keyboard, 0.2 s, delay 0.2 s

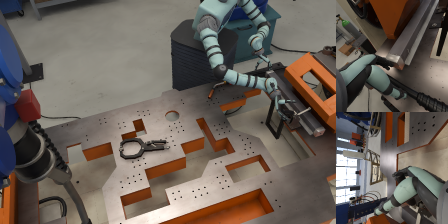R 588 1259 1094, 71 -21 -67, -37 70 -61, 81, tips 13 -10 103, 18 90 104, 3 89 105. L 554 1388 1582, -17 95 -24, -97 -12 23, 71, tips 12 2 104, 18 -81 105, 3 -81 105. Base. Camera 1435, -5 75 66, 100 6 0

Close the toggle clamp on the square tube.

R> d19 r10 w4 e3 j6 L> z3
